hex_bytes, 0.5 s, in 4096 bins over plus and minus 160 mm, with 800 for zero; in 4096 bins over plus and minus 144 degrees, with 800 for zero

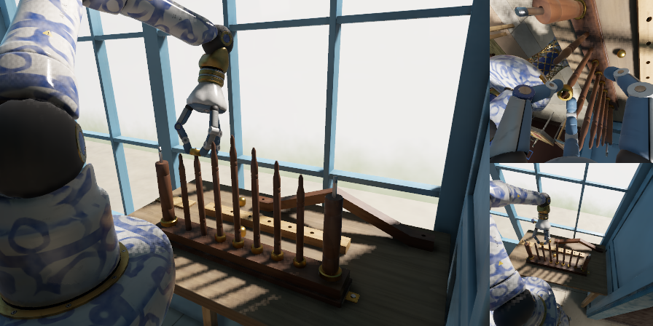R -112 222 717, -20 90 -38, 97 22 2, 56, tips 0 -23 146, 55 32 147, -18 11 146. Base. Camera 473, -1 34 94, 100 4 0

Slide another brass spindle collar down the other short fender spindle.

84C8358CF88A70F808B69800800800800800800800800800800800800
